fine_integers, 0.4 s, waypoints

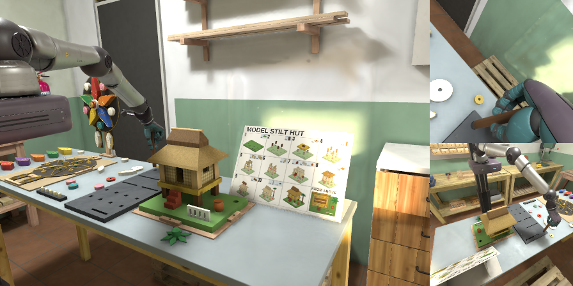R 759 289 118, -6 -4 -100, 97 24 -6, 10, tips 15 32 124, 24 57 125, 7 56 126, -10 40 61, -21 40 55. Base. Camera -244 -718 455, 82 53 -23, 54 -84 -4
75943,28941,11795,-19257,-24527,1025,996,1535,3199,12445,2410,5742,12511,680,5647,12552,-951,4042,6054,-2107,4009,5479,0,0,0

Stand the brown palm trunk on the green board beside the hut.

75132,26436,22028,-19257,-24518,1046,0,1579,3822,12334,2369,5585,12470,586,5144,12347,-1051,4142,5854,-2083,4091,5328,-10,-2,0
